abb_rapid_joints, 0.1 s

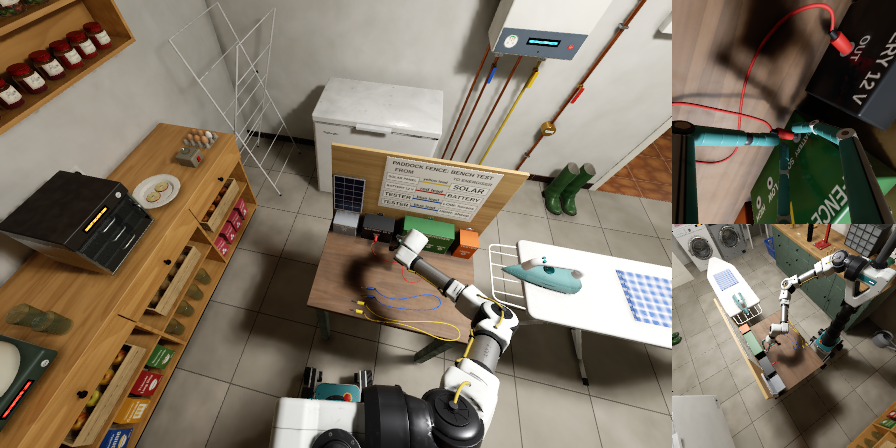R joints 53 42 -78 85 39 -62 67, 709 -298 851, 42 -11 -90, 87 -22 44, 23, tips 0 -13 167, 17 10 199, -18 10 200. Torso joints 487. Base. Camera 49 -5 2001, 56 4 -83, 6 -100 0
MoveAbsJ [53.1,42.1,-78.1,84.7,38.9,-62.0,67.0], vmax, fine, tool0;
g_MoveTo 22.8;
Set_thumb [0.0,-13.1,167.0];
Set_index [17.4,10.1,199.4];
Set_middle [-17.7,9.8,199.7];
Set_torso [487.5];
Set_base [0.0,0.0,0.0];

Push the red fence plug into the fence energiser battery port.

MoveAbsJ [51.9,45.0,-79.3,89.1,37.8,-60.1,66.5], vmax, fine, tool0;
g_MoveTo 23.0;
Set_thumb [0.0,-13.2,167.1];
Set_index [17.2,10.0,199.4];
Set_middle [-17.4,9.8,199.7];
Set_torso [488.6];
